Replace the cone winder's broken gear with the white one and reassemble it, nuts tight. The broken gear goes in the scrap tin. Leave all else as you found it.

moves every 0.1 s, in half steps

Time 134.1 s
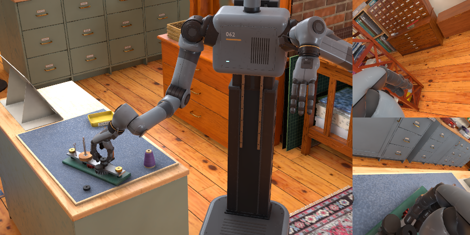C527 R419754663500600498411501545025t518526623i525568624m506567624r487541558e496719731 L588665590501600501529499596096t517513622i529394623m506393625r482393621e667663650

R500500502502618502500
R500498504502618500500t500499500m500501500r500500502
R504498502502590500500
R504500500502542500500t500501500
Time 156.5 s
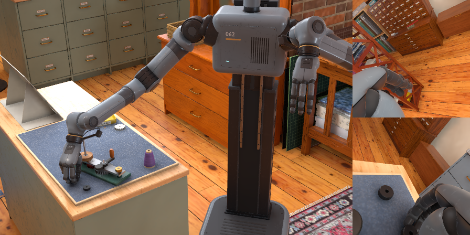C527 R392766651500600499468499405019t517529624i525564624m506564624r486543556e465701736 L587665591501600501529499596096t517513622i529394623m506393625r482393621e667663650

R504498504 L502502504
Rt502512497
hold
hold
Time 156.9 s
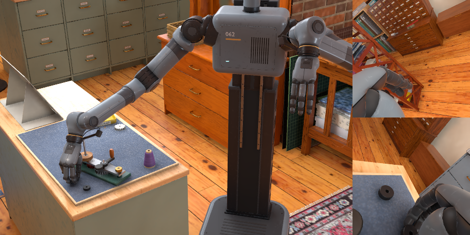C527 R392766651500600499468499405019t517529624i525564624m506564624r486543556e465701736 L587665591501600501529499596096t517513622i529394623m506393625r482393621e667663650

hold
hold
Rt501507498i500496499m500497499
Rt500501500i500499500m500499500
Rt500499500i500501500m500501500
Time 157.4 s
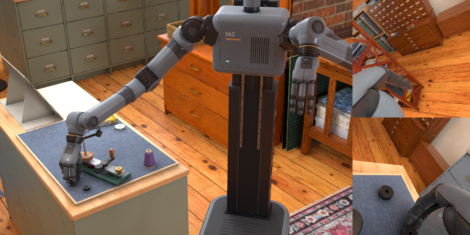C527 R392766651500600499468499405020t517528624i525564625m506564624r486543556e465701736 L587665591501600501529499596096t517513622i529394623m506393625r482393621e667663650

Rt500499500i500502500m500502500
Rt500498500i500502500m500503500
Rt500498500i500503500m500503500
Rt500495500i501506500m500506500r500499503
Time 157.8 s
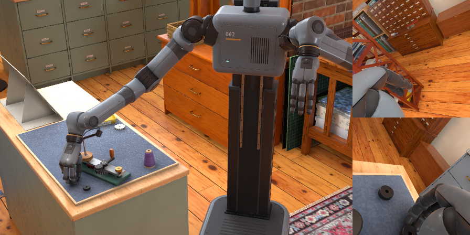C527 R392766651500600499468499405025t517525624i525567625m506568624r486543556e465701736 L587665591501600501529499596096t517513622i529394623m506393625r482393621e667663650

Rm500504500r500499505
Rm500503500r500500506
Ri500501500r500499505
Rr500499505
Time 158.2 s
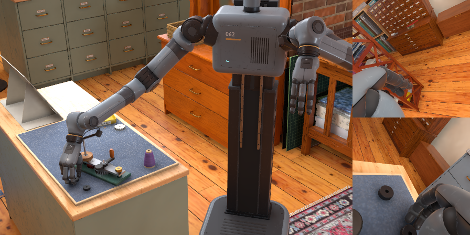C527 R392766651500600499468499405033t517522624i526572625m506571624r487542563e465701736 L587665591501600501529499596096t517513622i529394623m506393625r482393621e667663650

Rr500499504
Rr500499503
Rr500499502
hold
R502492504
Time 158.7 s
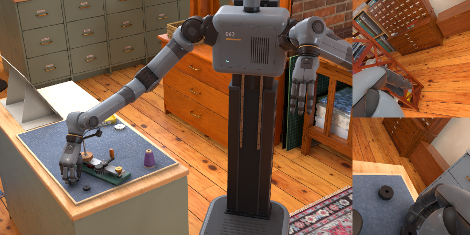C527 R392766651500600499468499405033t517522624i526572625m506571624r487540567e465701736 L587665591501600501529499596096t517513622i529394623m506393625r482393621e667663650

R502476504
R502456504
R502438504
R508428503498508500500t500498500i500502500m500503500
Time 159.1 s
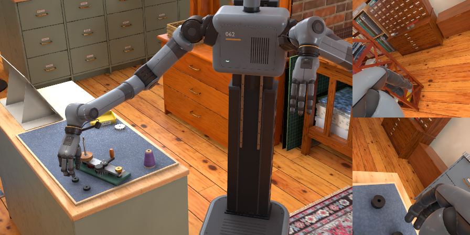C527 R392755651500600498467498406033t517522624i526572625m506571624r487540567e464700739 L587665591501600501529499596096t517513622i529394623m506393625r482393621e667663650

R522430502500522500500
R536446503500538500500m500502500
R548470502500552500500
R554488502500562500500
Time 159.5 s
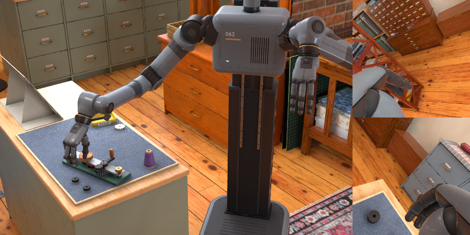C527 R400745651499600498439498421037t517520624i526574625m506574624r487540567e469705746 L587665591501600501529499596096t517513622i529394623m506393625r482393621e667663650

R556496500500566500500
R556500500500566500500
R556500500500566500500
R558498499500566500500
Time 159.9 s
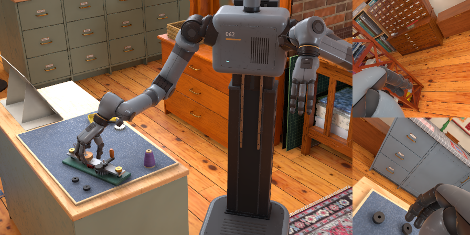C527 R410744652499600498411498455037t517520624i526574625m506574624r487540567e481714742 L587665591501600501529499596096t517513622i529394623m506393625r482393621e667663650

R558498499500564500500
R558498499502564500500
R558500501502566498500
R558500499502566498500
